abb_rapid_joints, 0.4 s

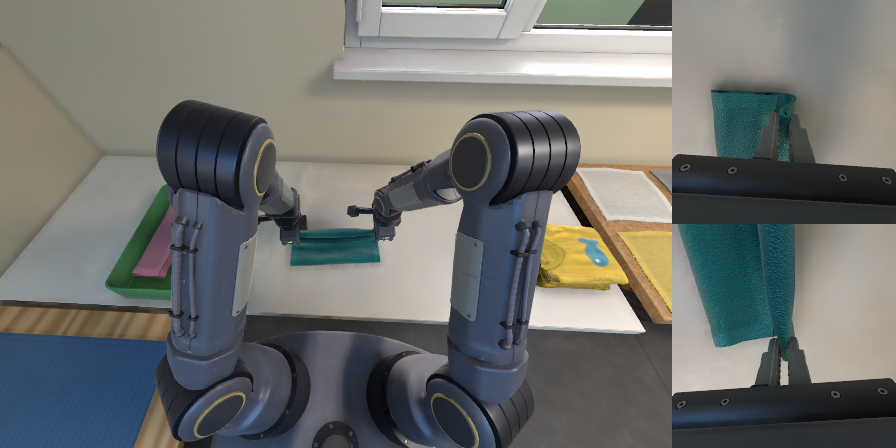R joints -31 45 -22 108 -17 21 -66, 486 -101 65, 24 3 -97, 97 10 24, 7. L joints -41 46 -41 115 16 17 91, 461 150 64, 24 2 -97, 97 10 24, 10. Torso joints 525. Base. Head 3 55. Camera 45 4 727, 57 3 -82, 5 -100 0
T_ROB_R: MoveAbsJ [-30.5,45.2,-21.7,108.2,-17.5,20.6,-66.4], vmax, fine, tool0;
T_ROB_R: g_MoveTo 7.2;
T_ROB_L: MoveAbsJ [-40.8,46.4,-40.5,115.1,15.8,16.9,91.3], vmax, fine, tool0;
T_ROB_L: g_MoveTo 9.7;
Set_torso [524.5];
Set_base [0.0,0.0,0.0];
Set_head [2.9,55.0];

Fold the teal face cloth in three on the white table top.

T_ROB_R: MoveAbsJ [-36.3,46.3,-28.1,117.1,-19.2,6.6,-61.9], vmax, fine, tool0;
T_ROB_R: g_MoveTo 5.1;
T_ROB_L: MoveAbsJ [-41.4,46.5,-38.2,123.1,17.2,3.5,91.5], vmax, fine, tool0;
T_ROB_L: g_MoveTo 5.4;
